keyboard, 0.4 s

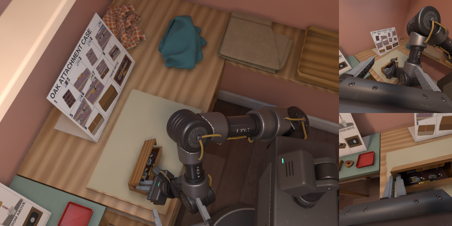R -81 1365 455, -75 61 25, 32 0 95, 7. L 38 1052 287, -29 37 88, 96 8 28, 110. Camera 1461, 1 88 48, 100 -2 0

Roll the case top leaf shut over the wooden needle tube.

R> d1 s1 z11
